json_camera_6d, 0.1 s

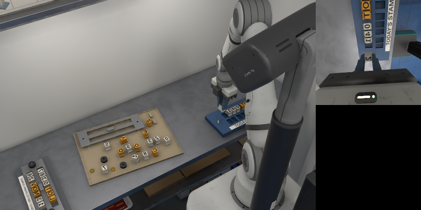R 272 1 1543, 4 73 68, 52 57 -64, 20. Base. Camera 1159, -4 -73 -68
{"arm": {"position": [0.272, 0.001, 1.543], "rotation": [0.855, -0.377, 0.358, 0.518, 0.565, -0.642], "gripper": 0.020}, "base": [0.000, 0.000, 0.000]}

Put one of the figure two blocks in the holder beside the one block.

{"arm": {"position": [0.290, 0.014, 1.565], "rotation": [0.863, -0.375, 0.339, 0.503, 0.575, -0.645], "gripper": 0.000}, "base": [0.000, 0.000, 0.000]}
